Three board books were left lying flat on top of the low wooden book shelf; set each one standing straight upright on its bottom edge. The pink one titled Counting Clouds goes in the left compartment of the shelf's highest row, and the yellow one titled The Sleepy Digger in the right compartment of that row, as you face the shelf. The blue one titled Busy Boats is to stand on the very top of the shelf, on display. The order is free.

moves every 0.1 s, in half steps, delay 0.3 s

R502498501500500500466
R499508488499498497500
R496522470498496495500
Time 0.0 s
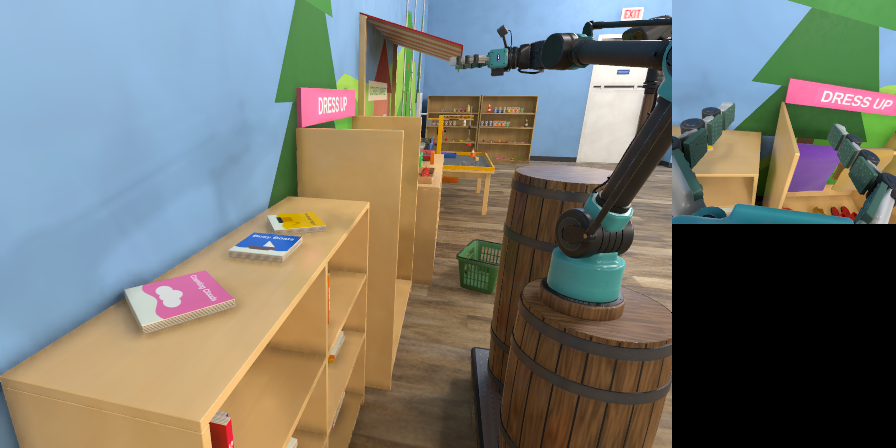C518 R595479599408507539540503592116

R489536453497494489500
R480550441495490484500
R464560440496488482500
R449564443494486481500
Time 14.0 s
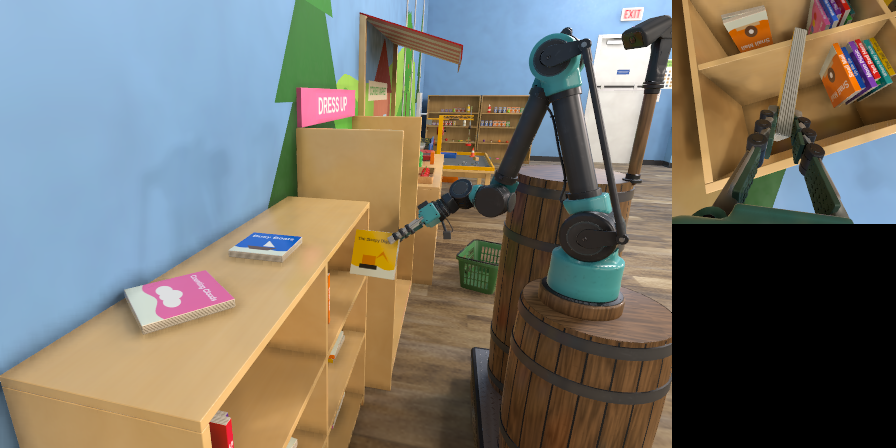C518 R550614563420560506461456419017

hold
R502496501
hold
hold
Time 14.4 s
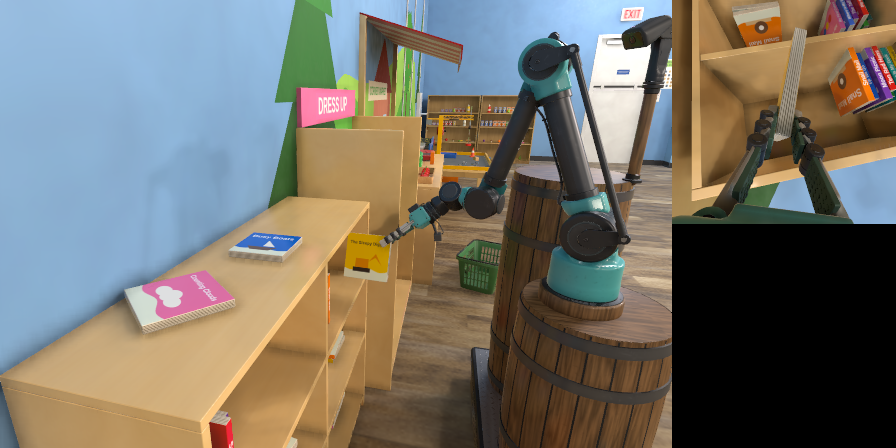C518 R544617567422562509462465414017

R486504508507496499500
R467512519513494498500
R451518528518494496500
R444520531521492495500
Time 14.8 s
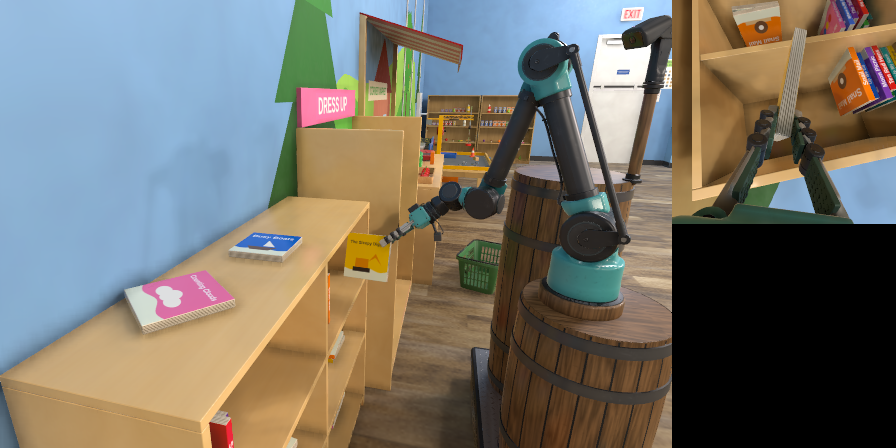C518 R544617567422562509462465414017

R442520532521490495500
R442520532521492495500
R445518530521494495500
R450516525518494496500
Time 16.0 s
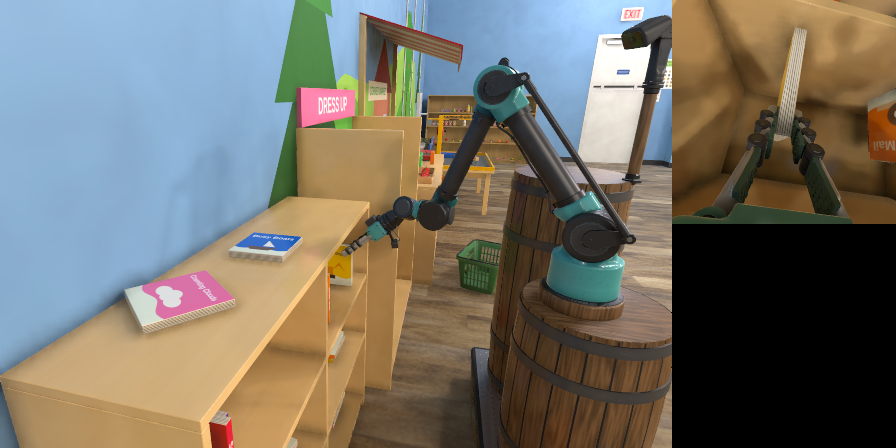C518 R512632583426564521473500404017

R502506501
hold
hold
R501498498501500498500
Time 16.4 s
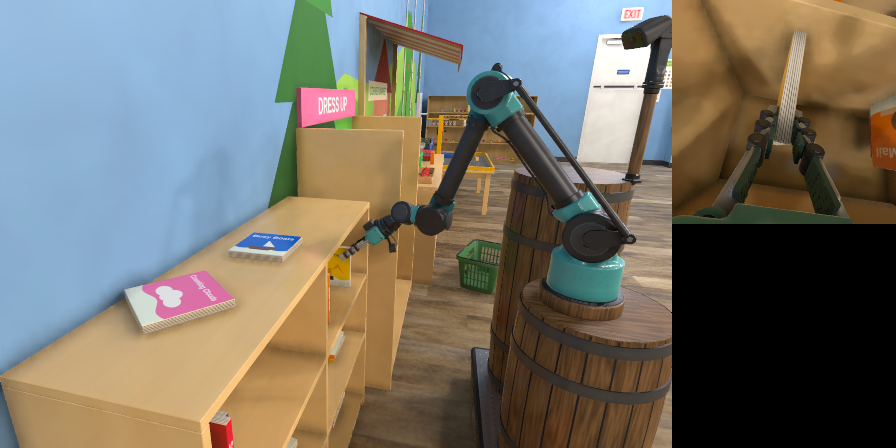C518 R511635584426564521473500404017

hold
hold
R502500501
R502502501
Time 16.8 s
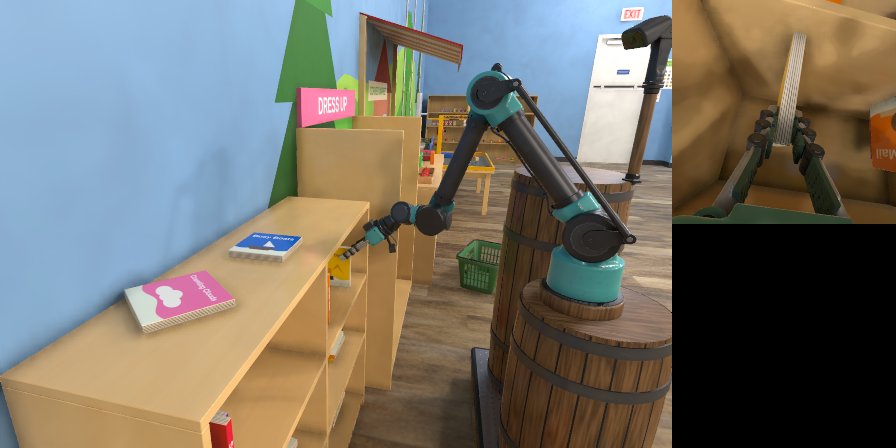C518 R511635584427565521473500404017

R502502501
hold
hold
R502500501
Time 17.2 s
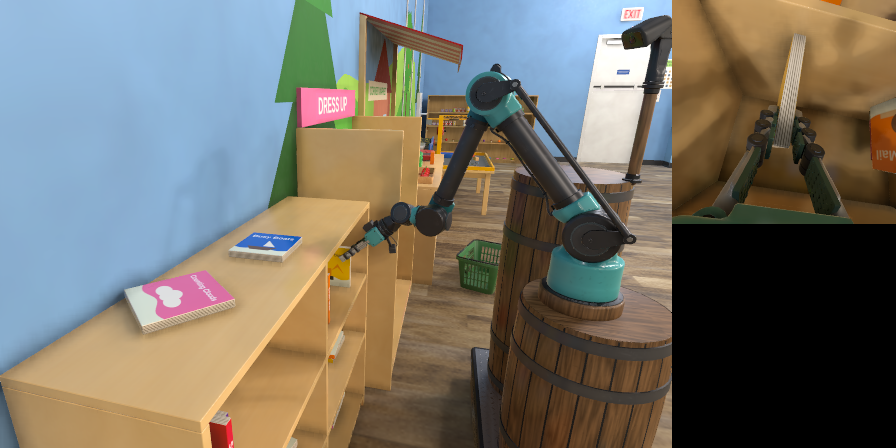C518 R511636584427565521473500404017

R502502501
hold
hold
R500502500500500500533
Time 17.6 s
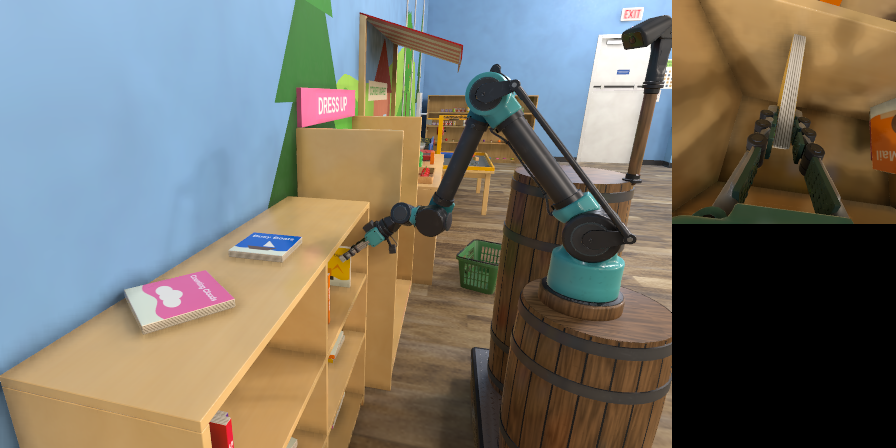C518 R511636584426565521473500404017

hold
hold
hold
R503498499
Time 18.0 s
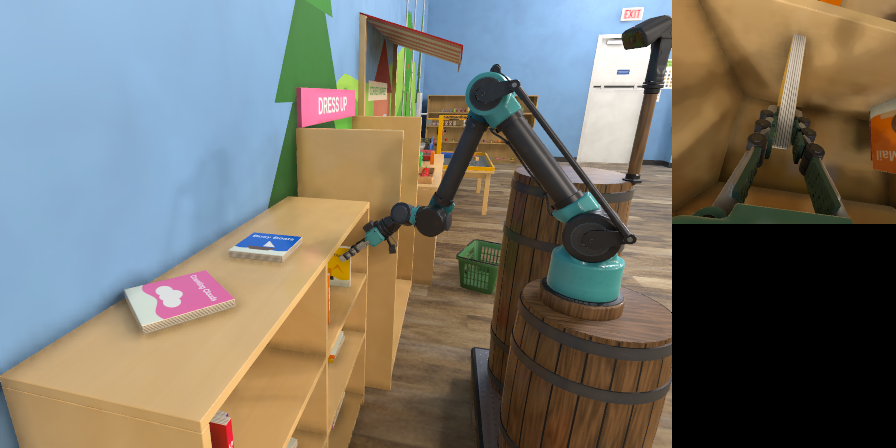C518 R511636584426565521473500404017

hold
hold
hold
hold
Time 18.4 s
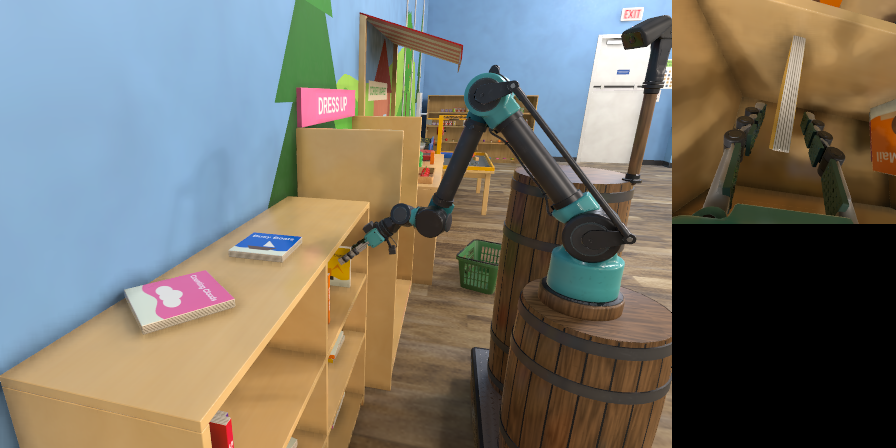C518 R511637584427565521473500404050

hold
R521484495500500500540
R541470488500500500540
R550456475500496500540
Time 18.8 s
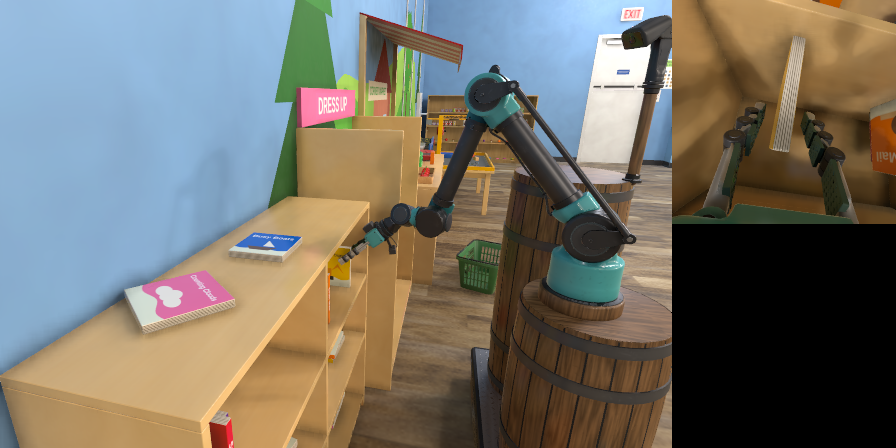C518 R511637584427565521473500404050

R549448460500494500540
R543440441501492498540
R536436426503488499540
R529436418503486499528
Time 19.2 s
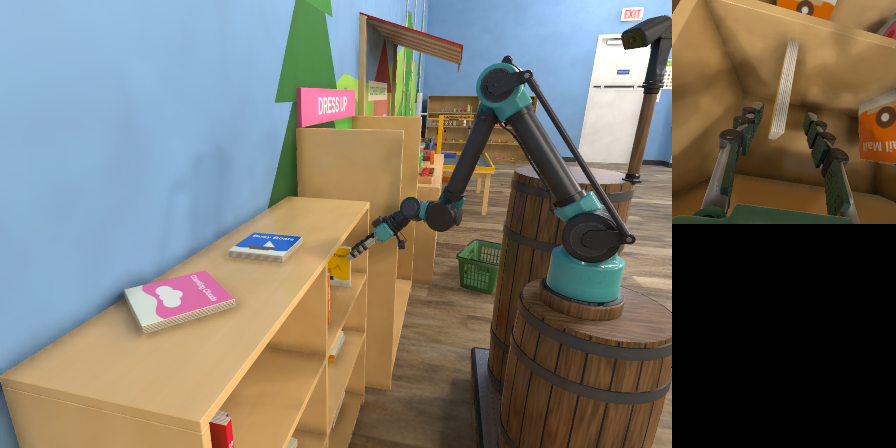C518 R519630579426565519475500403061

R522436417501486498500
R517438414500484500500
R514440412500482500500
R508440409502482501500
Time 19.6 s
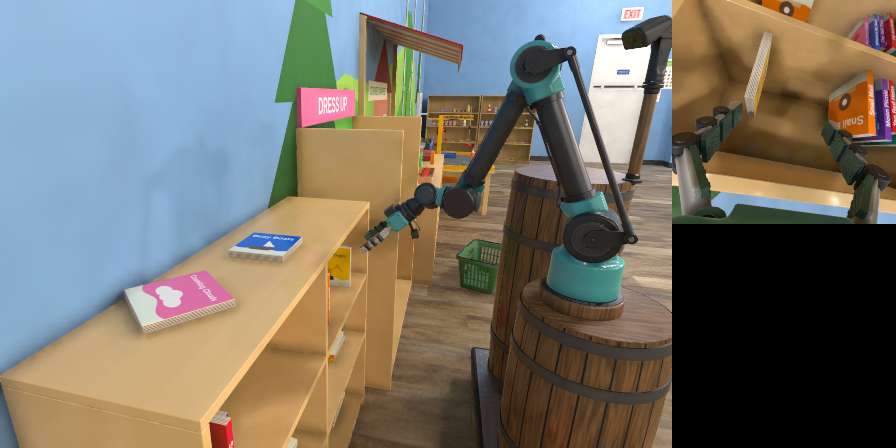C518 R526616563426566514483502401108

R502442408502482501500
R498444408500480500500
R491446407499480502500
R485448406499478502500
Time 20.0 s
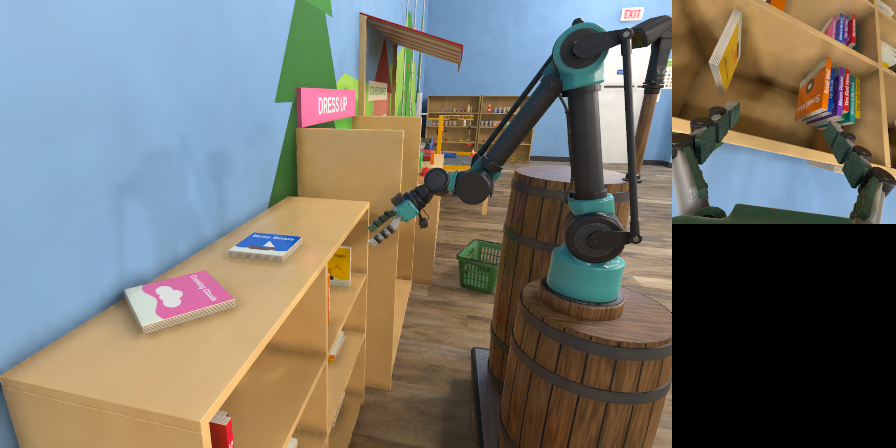C518 R529605546426567507494503400108

R476452405500478500500
R464456408500478500500
R456460410497476501500
R447464412497476501500
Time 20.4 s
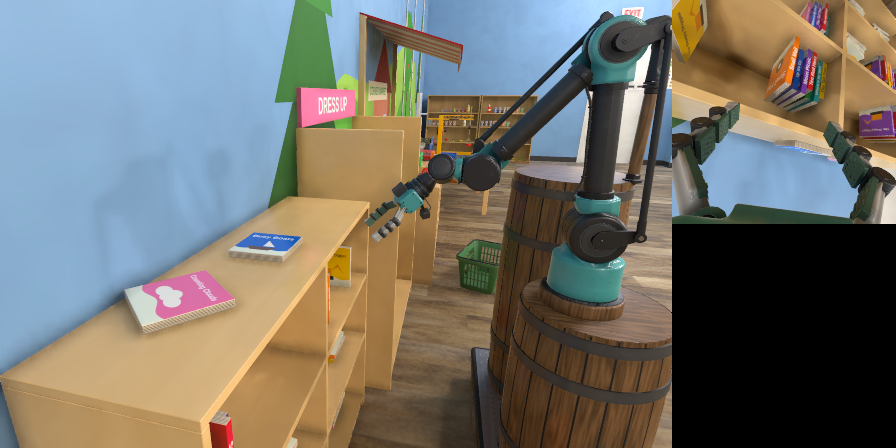C518 R527593525426568496508504400108

R439468415498478499500
R433472418498478499500
R431474422498478499500
R431478422498480499500
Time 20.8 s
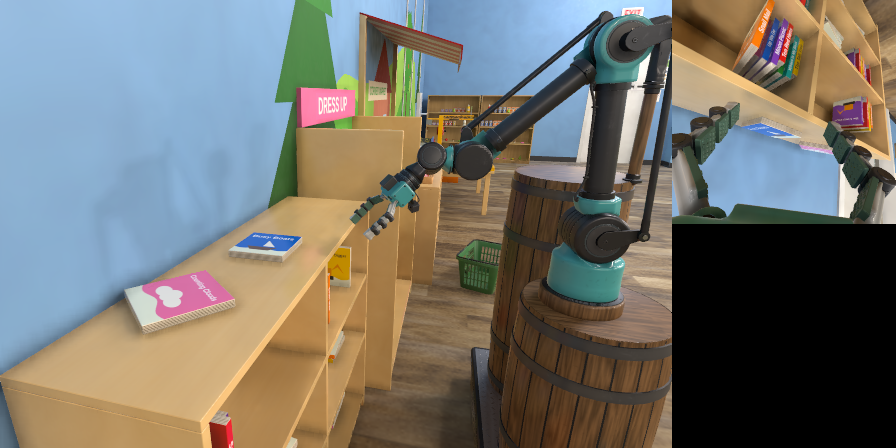C518 R515584503429569483527504404108

R428480422498480499500
R425480425498480499500
R422482426498480499500
R422484426500480500500
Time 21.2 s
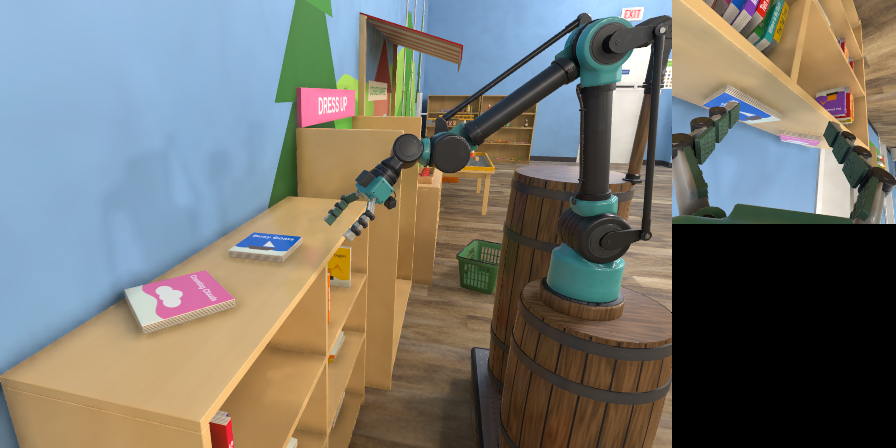C518 R500580485434570473541503409108

R421486428500480500500
R420486429498482499500
R420488429498482499500
R420490429498482499500
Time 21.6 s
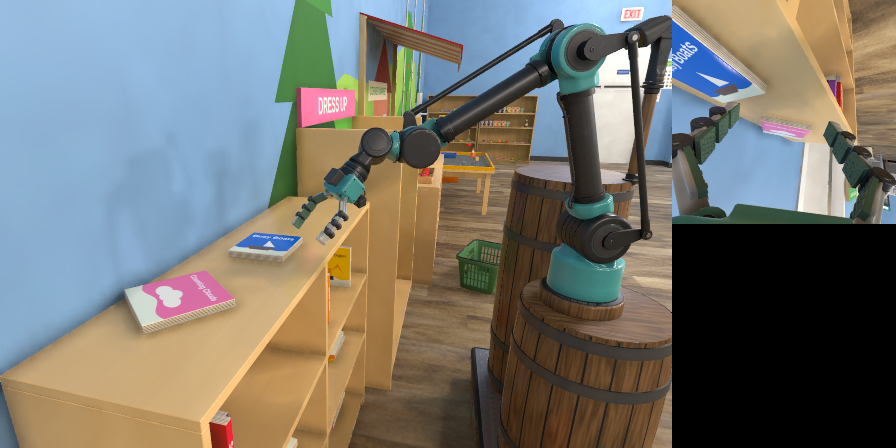C518 R483576469440571464554503416108

R420490429498482499500
R419490431500482500500
R419492431500482500500
R419494431498482499500
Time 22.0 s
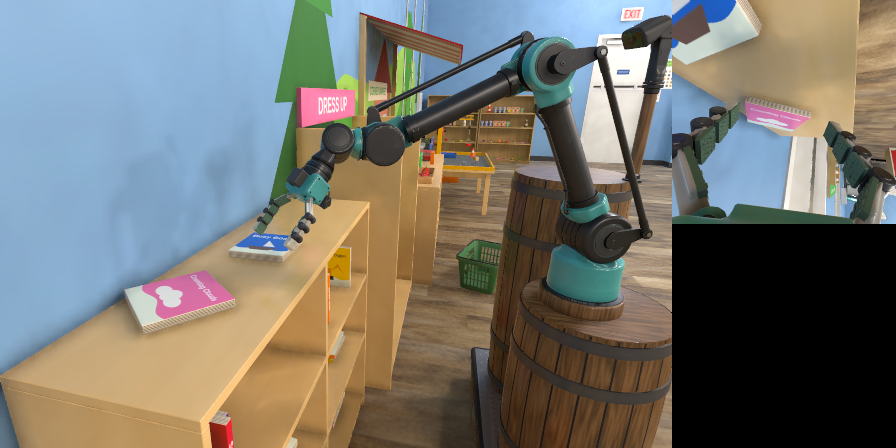C518 R465574454447573456565501424108

R421496432498482499500
R420500434499482502500
R421504437499484502500
R429506443497486501500
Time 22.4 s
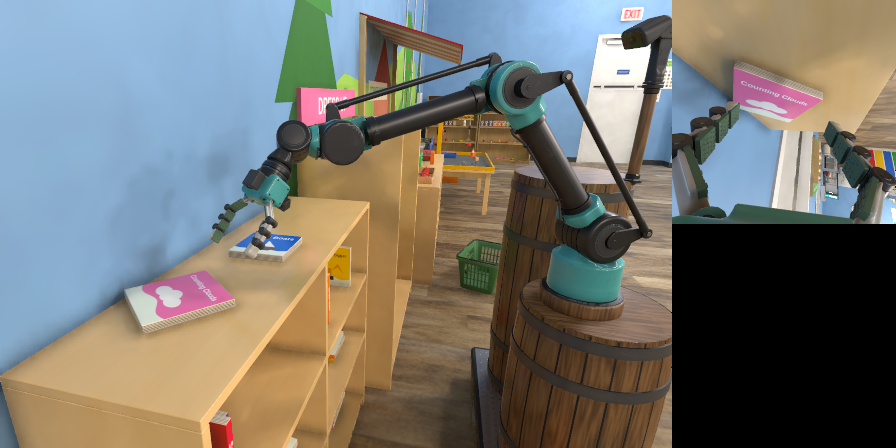C518 R447573438455574449575500434108

R441510454497488501500
R459520475
R476528494498498504500
R490518501
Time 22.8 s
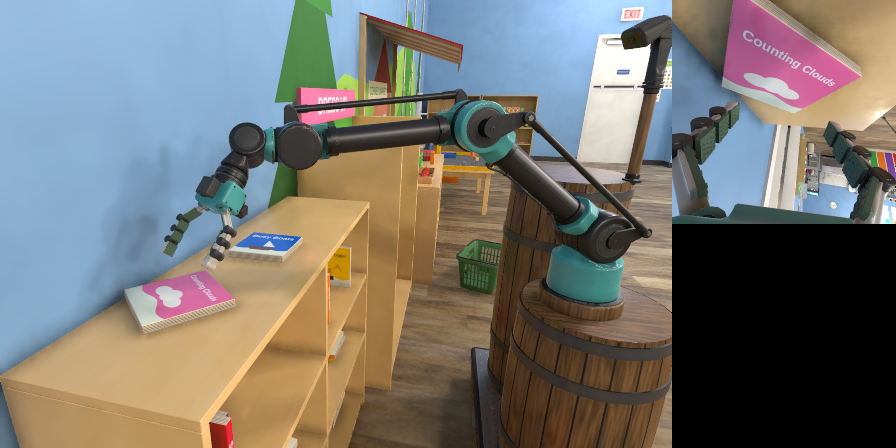C518 R431575425463574444583499444108

hold
hold
R501496503500500500500
hold
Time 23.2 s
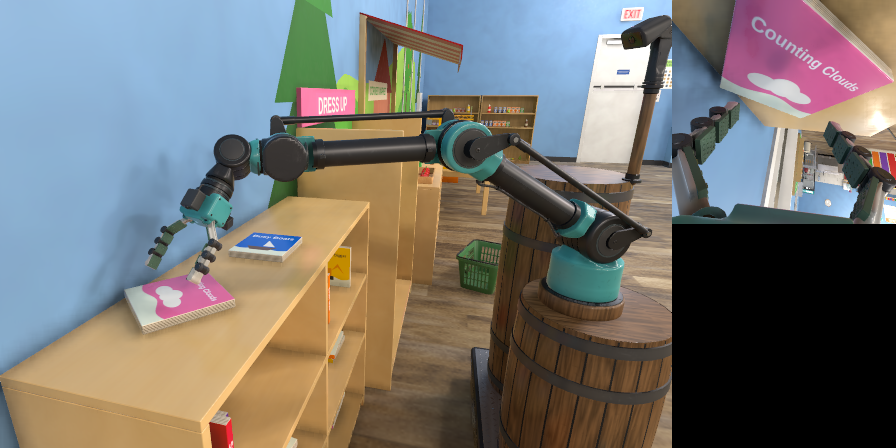C518 R426580423463573443584500446108

hold
R504512500
R504528500
R502532501
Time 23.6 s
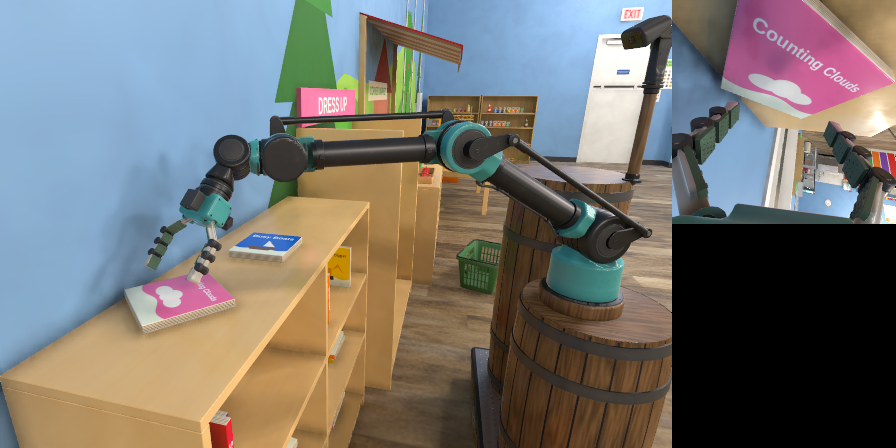C518 R426580423463573443584500446108

R502526501
R502520501
R503516499
R506506497500506500500
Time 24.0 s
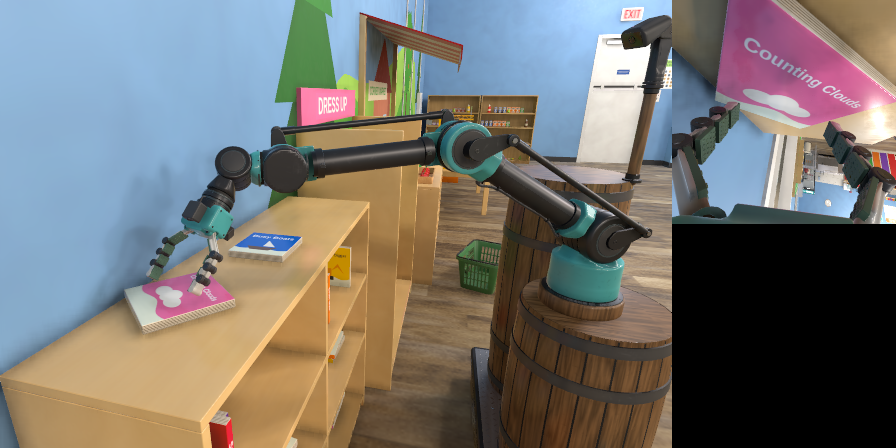C518 R426586423463573443584500445108

R512500495500512500500
R519500490500520500500
R524500486501524498500
R526502482501528498500
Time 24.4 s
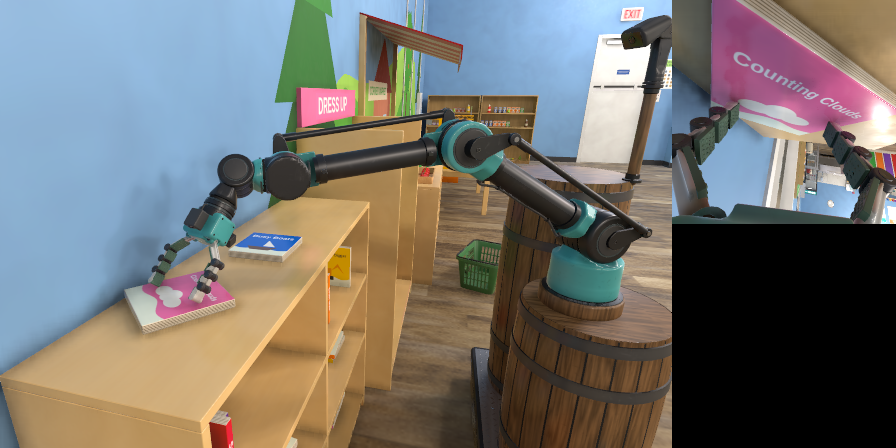C518 R426589422461573444582500443108

R528502481501532498500
R532502479500534500500
R530502478500536500500
R530502478501536498500
